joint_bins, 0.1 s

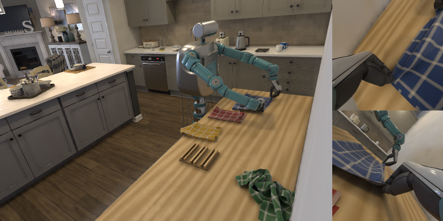R joints 61 17 -40 24 112 -77 -101, 577 -154 886, 5 48 -88, 15 87 48, 0, tips 14 37 126, 17 49 125, 5 47 126. L joints 75 17 -81 51 73 -60 15, 601 126 884, -31 2 -95, -89 35 30, 0, tips 15 -38 125, 20 -49 125, 5 -47 125. Torso joints 356. Base. Camera 883 -1659 1616, -56 71 -43, 81 57 -11

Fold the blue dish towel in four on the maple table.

128 128 128 127 128 128 128 0 128 128 128 128 128 128 128 128 128 128 128 128 128 128 128 128 1 128 128 128 128 128 128 128 128 128 128 128 128 128
